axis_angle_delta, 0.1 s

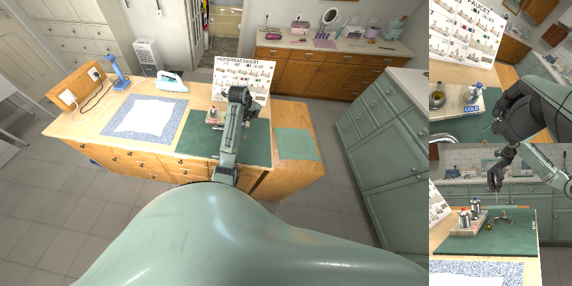R 620 -289 168, 0 0 -100, 48 -88 0, 6, tips 20 44 149, 31 69 150, 8 70 149, -13 49 72. Camera 99 -13 762, 55 -10 -83, -18 -98 0

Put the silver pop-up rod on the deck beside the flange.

position: 4.7 1.3 1.0; gripper: 0.0; thumb: 0.0 0.8 -0.2; index: -0.1 -0.3 -0.1; middle: 0.1 -0.4 -0.2; ring: 0.0 0.1 -0.3
